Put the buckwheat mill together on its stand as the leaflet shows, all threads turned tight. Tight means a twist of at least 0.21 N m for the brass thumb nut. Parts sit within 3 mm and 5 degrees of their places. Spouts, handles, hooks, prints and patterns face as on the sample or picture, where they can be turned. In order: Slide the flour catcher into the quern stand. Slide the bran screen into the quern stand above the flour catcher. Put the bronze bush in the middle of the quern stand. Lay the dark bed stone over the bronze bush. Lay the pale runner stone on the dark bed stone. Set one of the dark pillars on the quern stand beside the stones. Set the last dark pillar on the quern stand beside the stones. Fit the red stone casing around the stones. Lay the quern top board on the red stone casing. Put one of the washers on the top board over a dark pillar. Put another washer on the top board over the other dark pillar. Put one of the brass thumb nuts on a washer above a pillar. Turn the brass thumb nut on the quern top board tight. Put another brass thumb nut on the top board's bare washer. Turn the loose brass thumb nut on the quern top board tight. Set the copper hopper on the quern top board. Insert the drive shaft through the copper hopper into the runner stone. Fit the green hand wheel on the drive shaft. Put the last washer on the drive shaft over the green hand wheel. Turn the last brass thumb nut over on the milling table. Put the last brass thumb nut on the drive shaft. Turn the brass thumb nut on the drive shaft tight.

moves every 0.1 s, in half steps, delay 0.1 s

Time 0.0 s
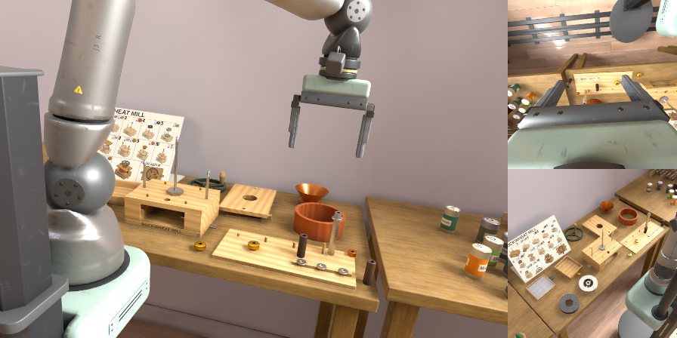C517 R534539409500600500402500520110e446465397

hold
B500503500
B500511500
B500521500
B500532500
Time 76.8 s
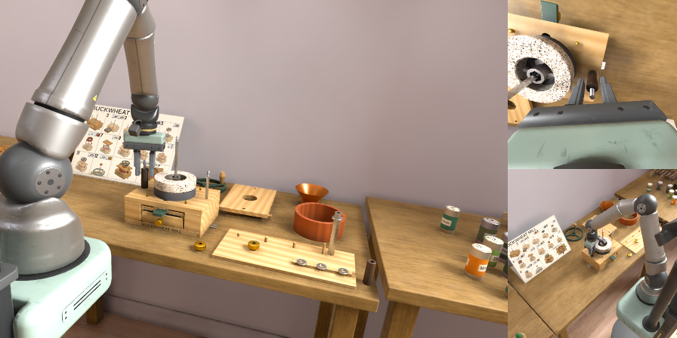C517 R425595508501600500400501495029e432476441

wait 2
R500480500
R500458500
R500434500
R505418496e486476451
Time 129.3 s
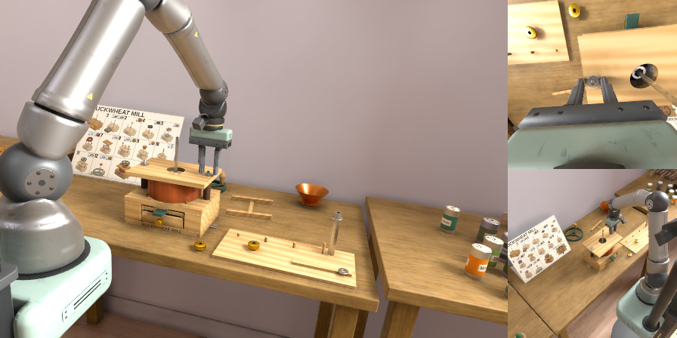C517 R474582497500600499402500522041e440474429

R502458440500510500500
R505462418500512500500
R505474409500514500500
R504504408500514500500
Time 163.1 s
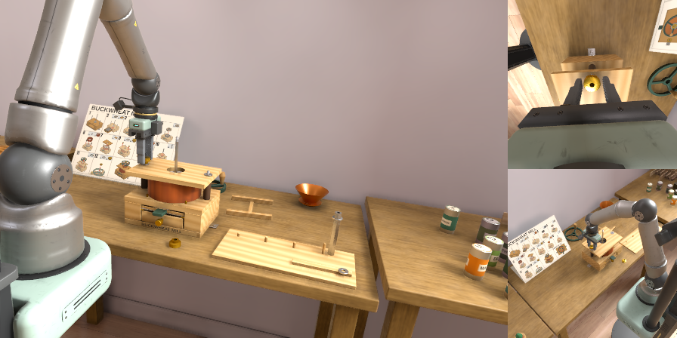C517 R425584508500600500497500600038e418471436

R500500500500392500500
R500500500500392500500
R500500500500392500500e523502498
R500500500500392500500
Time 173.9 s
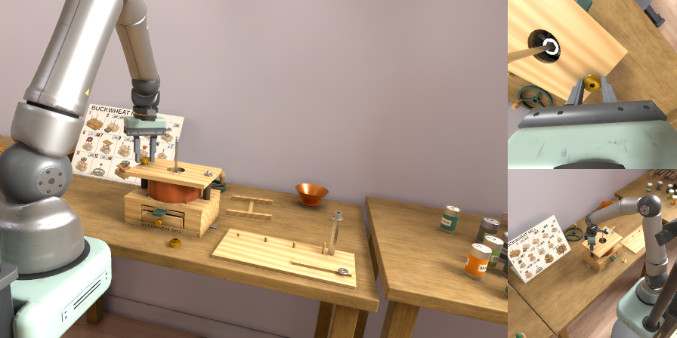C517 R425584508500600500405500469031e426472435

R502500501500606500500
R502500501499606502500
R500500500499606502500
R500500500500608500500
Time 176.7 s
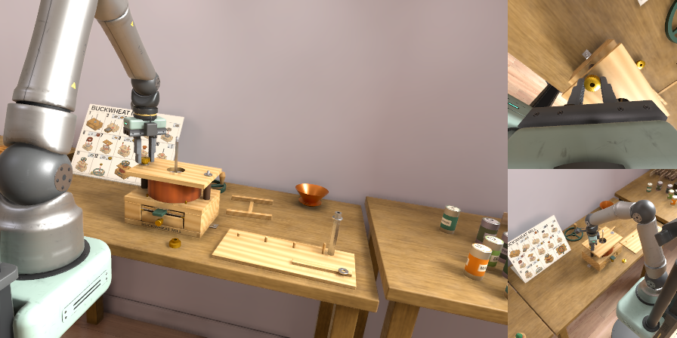C517 R425584508500600500581500558031e413471437

R502500501501542498500
R501500503501516498500
R502500501
hold
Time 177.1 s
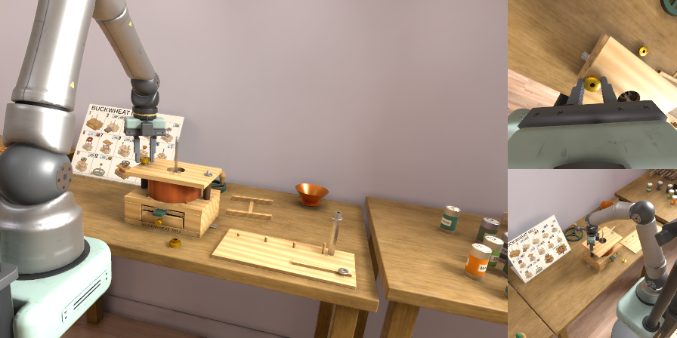C517 R425584508501600500591499542031e412471437

R502500501500500500510
R502500501500500500508
hold
hold
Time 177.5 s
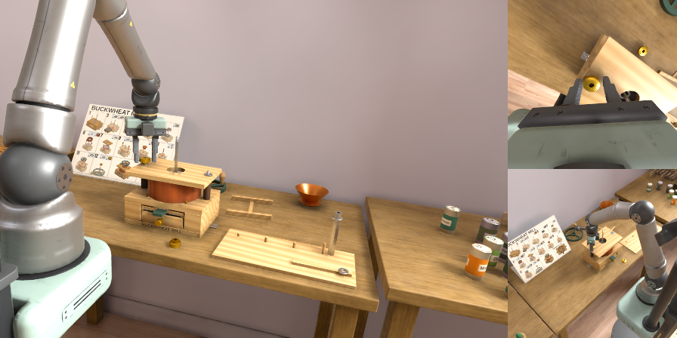C517 R426584508500600500591499542039e412471437

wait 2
R500484500
R502466501
R510450506498500499500
R524440515497500498497
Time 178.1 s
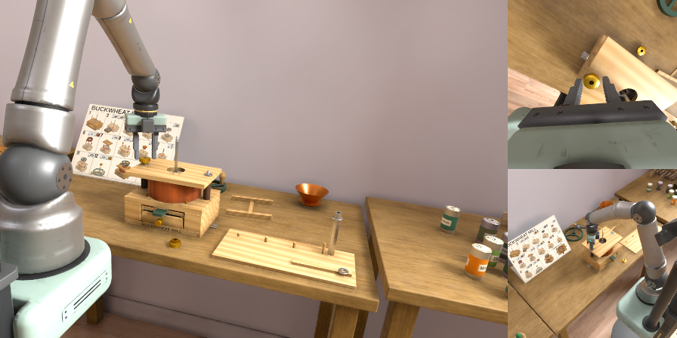C517 R426579509501600500591499542039e412470434

R546442529492498497500
R564450541489496495500
R576466548485496493500
R578482549485494493500
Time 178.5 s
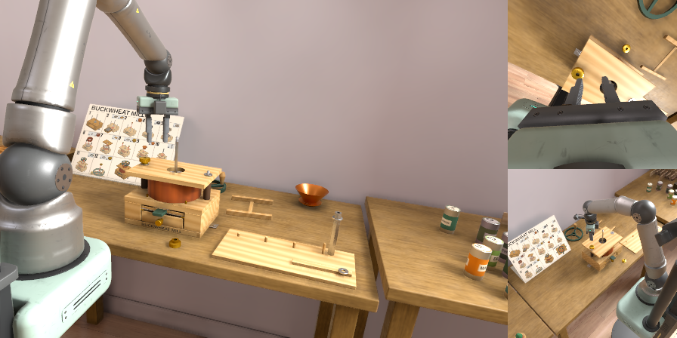C517 R437567516504600494590500544036e415473441

R579508550486494491500
R576532548486496491500
R566554542488496493500
R554570534488494493500
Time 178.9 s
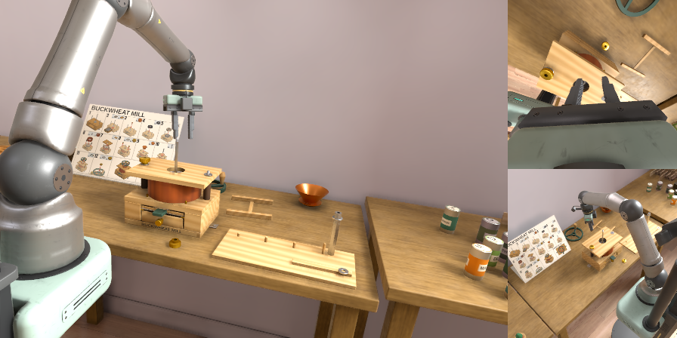C517 R454570526509598483588500547036e421485458

R540582523486494491500
R526592514486496491500e515556555
R513596506488496493500
R506594499490496494500
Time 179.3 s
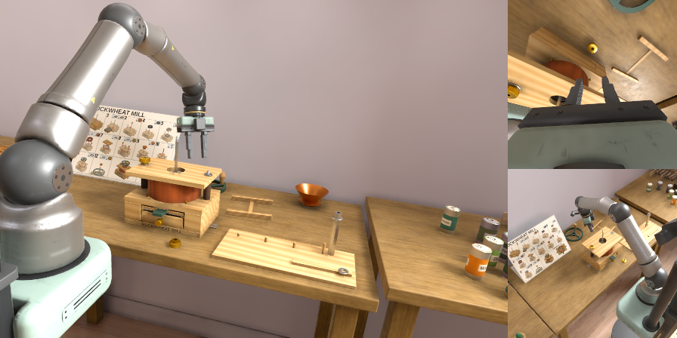C517 R462589531516595473586500550036e424497471

R499590497490494494500
R502586497490496494500
R503572499493496493500
R501558498494496494500
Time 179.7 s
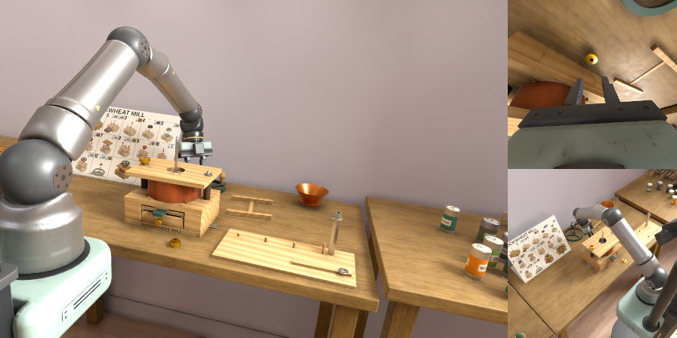C517 R463609530521592466585500553036e423508479

R499540497495498497500
R500528500497500498500
hold
R500504500
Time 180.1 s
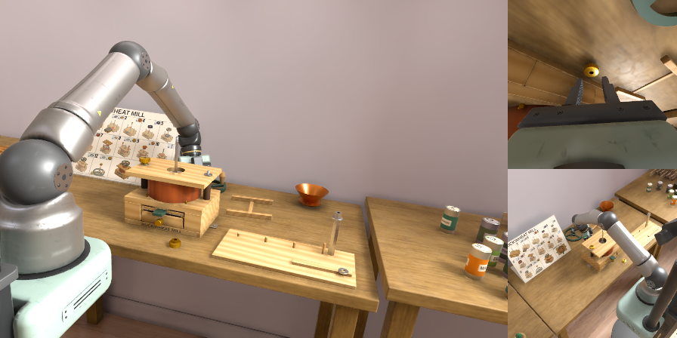C517 R463617530524590463584500554036e422513482

hold
hold
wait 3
R498508499500502500500
R498518499499504502500
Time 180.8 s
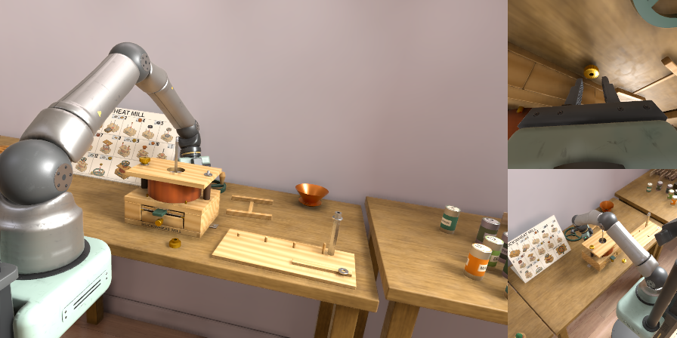C517 R463617530524590463584500554036e422513482

R499522502
R500522500
R500520500
R500516500
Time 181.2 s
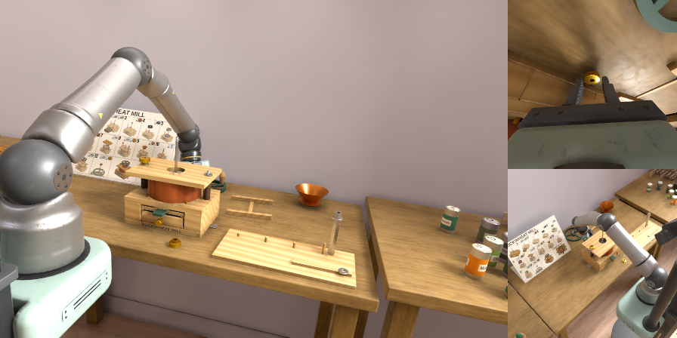C517 R463622530523590463585501553036e423517484

hold
hold
R500500500500500500464
hold
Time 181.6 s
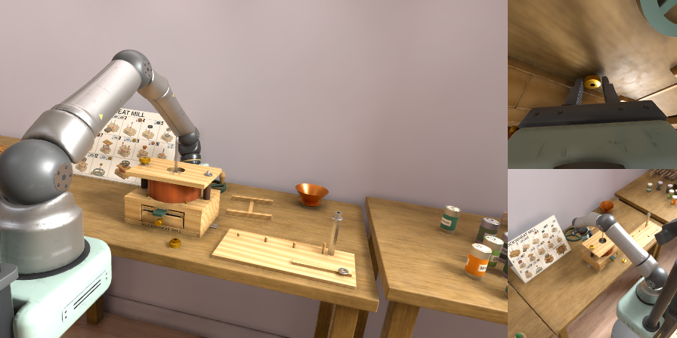C517 R463623530523590463585501553035e423517484

hold
hold
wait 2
R500482500
R500462500
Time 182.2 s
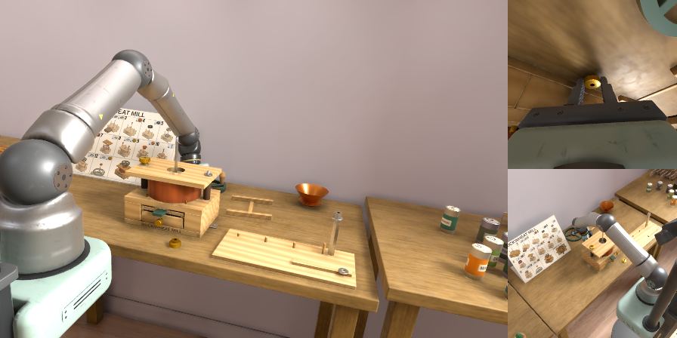C517 R463622530523590463585501553030e423516484

R500438500e501464479
R500420500e500456474
R500408500e497454472
R500404500e495456471
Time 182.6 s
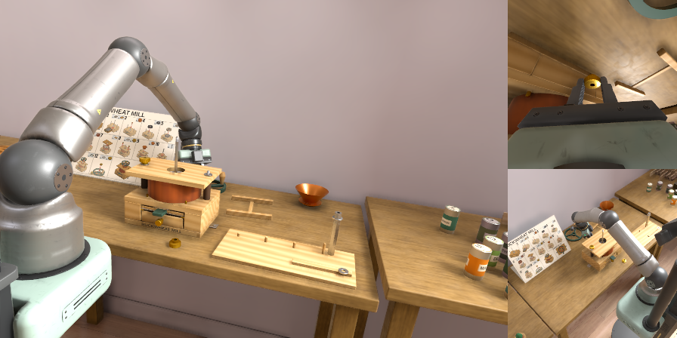C517 R463605530523590463585500553030e422507478

R502402497498498499500e495456471
R503402492e494456468
R506406483500496500500e496454462
R511412471500492500500e496448455
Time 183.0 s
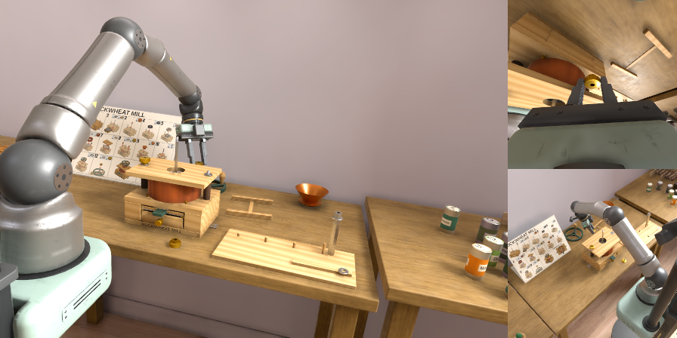C517 R463584528524590463584500555030e421497471

R516418456500488500500
R523430441498486499500
R527452427498482499500
R530474419499480502500
